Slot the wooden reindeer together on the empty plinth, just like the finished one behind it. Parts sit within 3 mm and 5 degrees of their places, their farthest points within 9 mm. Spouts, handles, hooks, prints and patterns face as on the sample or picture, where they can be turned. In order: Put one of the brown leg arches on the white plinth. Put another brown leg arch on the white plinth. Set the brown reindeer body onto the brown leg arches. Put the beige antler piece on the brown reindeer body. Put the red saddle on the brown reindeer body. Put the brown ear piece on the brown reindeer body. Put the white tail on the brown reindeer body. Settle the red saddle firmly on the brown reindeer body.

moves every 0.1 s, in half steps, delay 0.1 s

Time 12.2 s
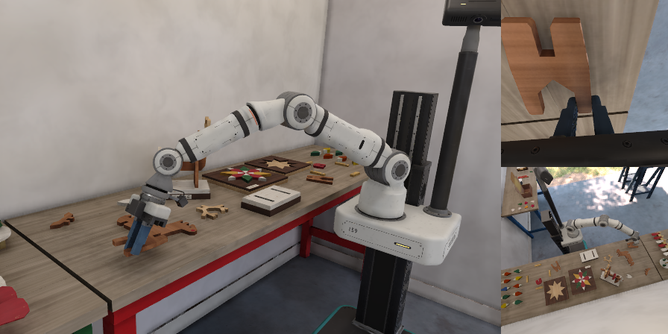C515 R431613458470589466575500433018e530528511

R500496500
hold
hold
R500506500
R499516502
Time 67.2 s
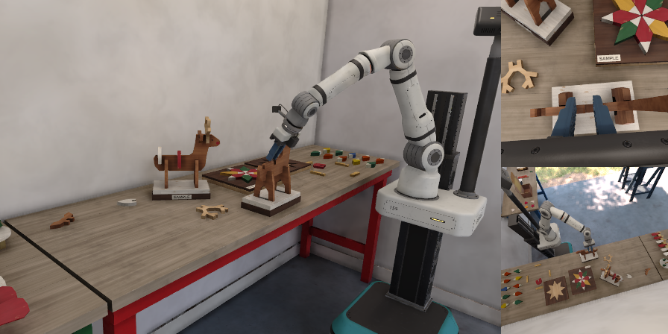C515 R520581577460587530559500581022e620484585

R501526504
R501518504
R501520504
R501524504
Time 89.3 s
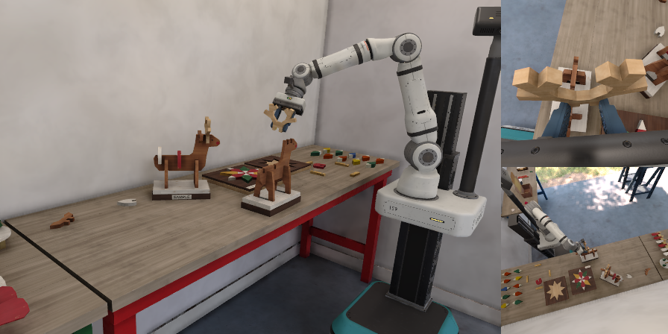C515 R529556591463581454413488548037e637477605

R558526542473520493500
R545526535480516496500
R532522525487510496500
R517512514
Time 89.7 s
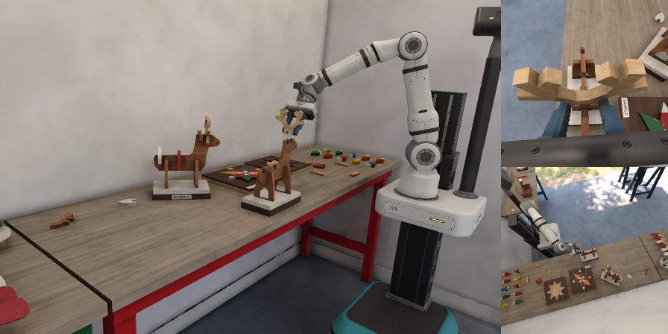C515 R538560598460574446419499558037e642475607

R507504504498502499500
hold
hold
hold
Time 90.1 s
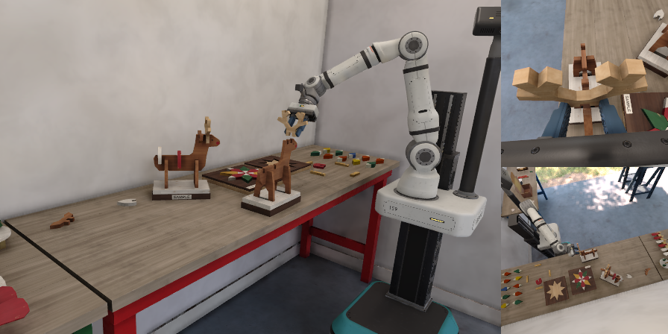C515 R539561599460574446419499559037e643475607

R497504501
R497508501501500498500
R497514501501502498500
R498518499501502498500
R500520500
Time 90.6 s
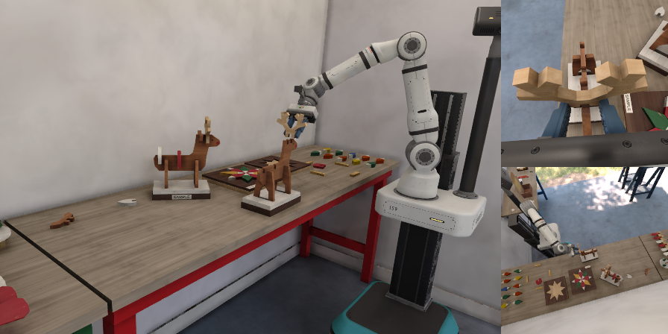C515 R539563599460575447420500560037e641475608

R500520500
R500514500
R500510500
hold
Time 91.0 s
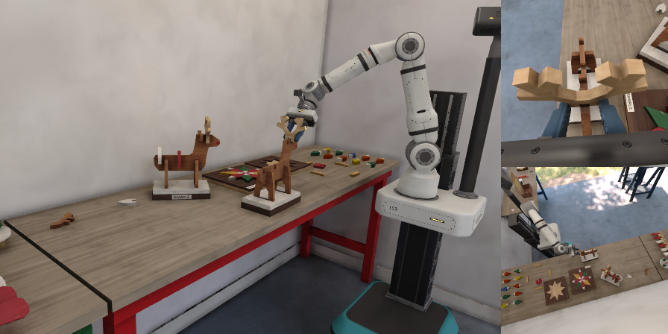C515 R539566599460575447420500560037e640476608

hold
hold
R500504500
R500510500
R500514500
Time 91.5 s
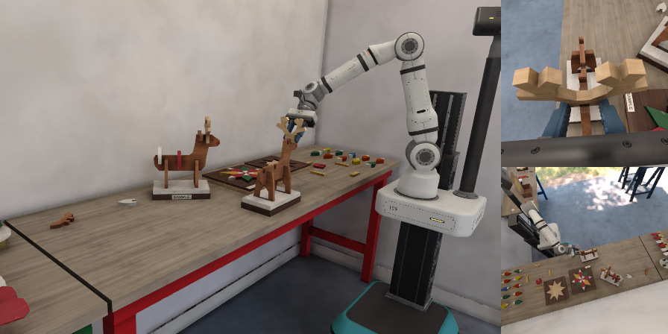C515 R539567599460575447420500560037e639476608

R500512500
R500508500
hold
hold
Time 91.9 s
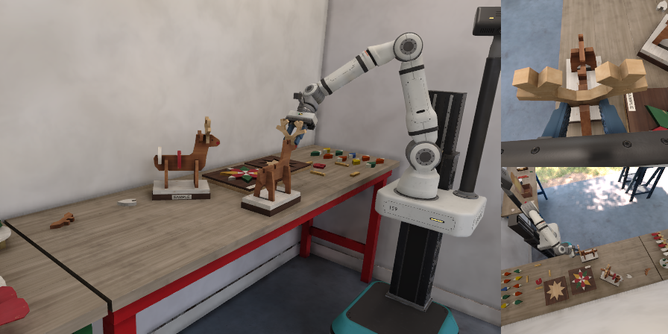C515 R539569599460575447420500560037e638476609

hold
R498504499
R499508497
R499512497
R499514497
R499514497
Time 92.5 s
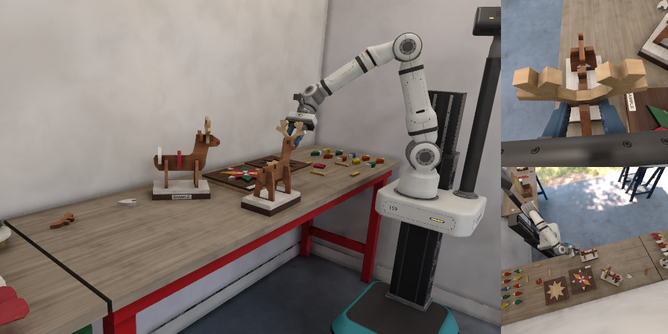C515 R539570599460575447420500560037e637477609

R499512497
hold
hold
hold
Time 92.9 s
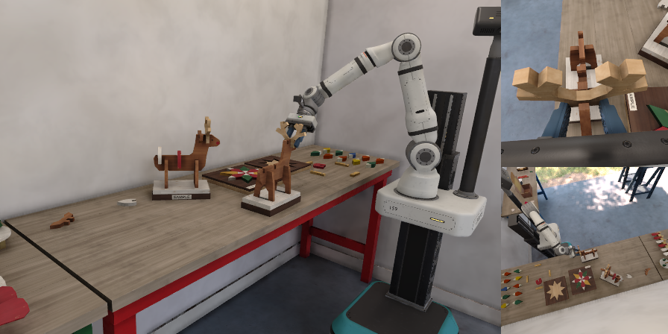C515 R539572599460574446420500560037e637477609

R499504497
R499502497
R499502497501500498516
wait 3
R501496503
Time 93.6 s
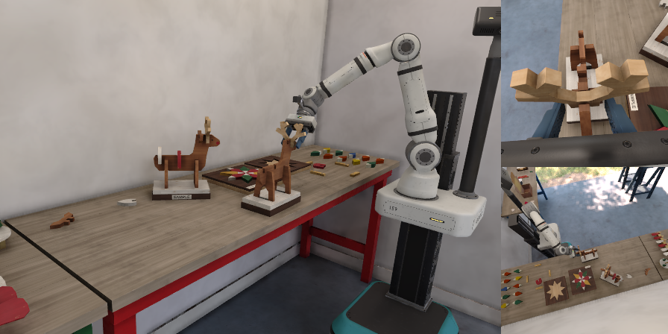C515 R539572599461575447420501560053e637477609

R503492505
R507484511
R516474522
R523468534501502498503
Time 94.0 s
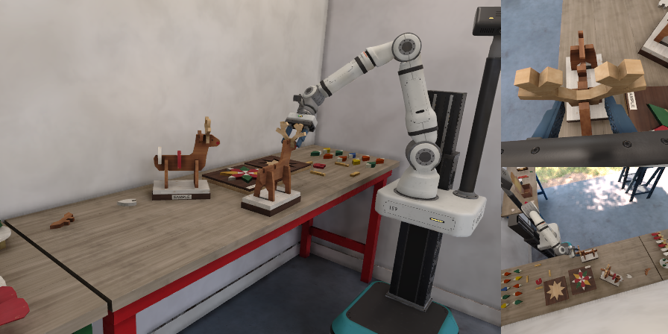C515 R540570600461575447420501560053e639476609

R528474551501504492500
R529486566500506485505
R531510581500510475500
R532526590500514468503
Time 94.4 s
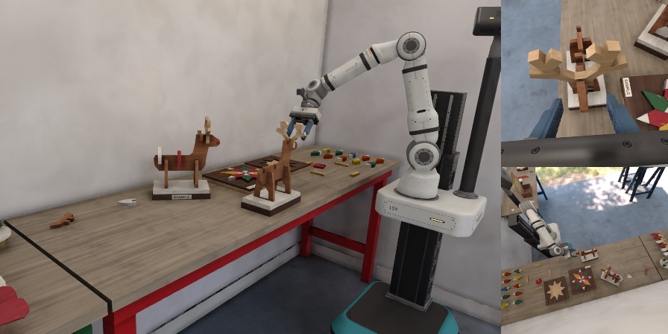C515 R545566611464577448422506562058e642476611

R534536592501516465500
R534538592501516465503
R535538589503516465500
R535536587503516465500
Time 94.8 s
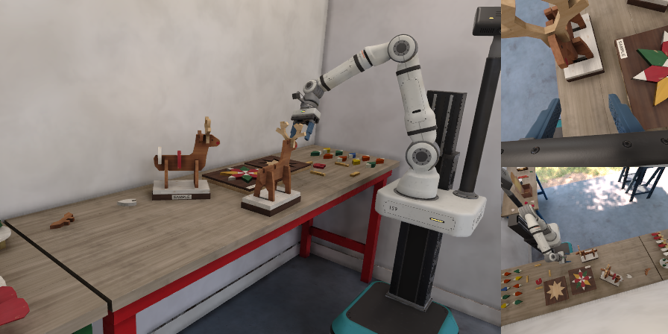C515 R553573632480585451434525571064e635479619

R535532582503516463500
R533532580503516463505
R530532577505516464500
R531530575507518464500
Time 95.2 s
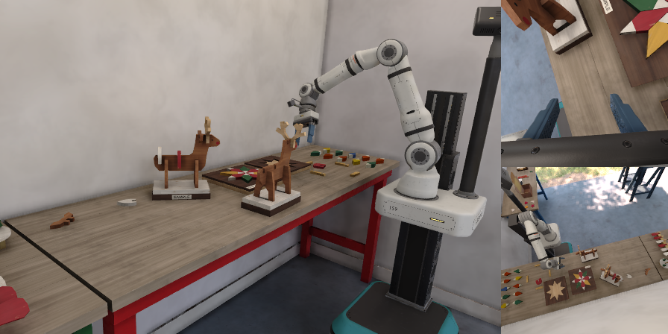C515 R559579646494588454449537577069e629483627

R530528572507518464500
R530528572507516464505
R528528572506516466500
R530528570508516467500
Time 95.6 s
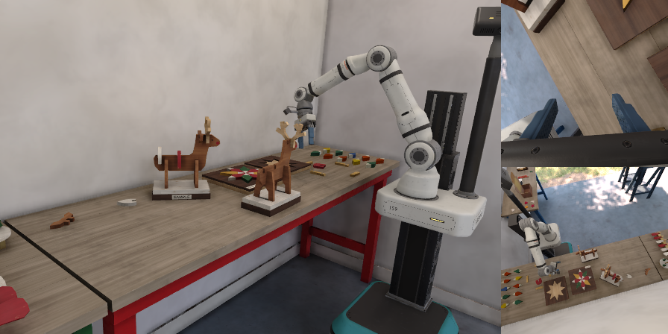C515 R565585661511590457468544584074e623489636

R530526570509518465500
R530526572511518466505
R528528572511518466500
R530528572511516466500
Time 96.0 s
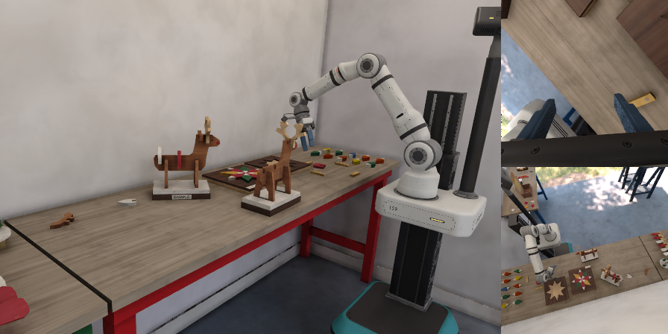C515 R571590675527588461489543589079e617497644

R531528575513516466500
R532528579513516466504
R533528582515516467500
R534530584515516467500
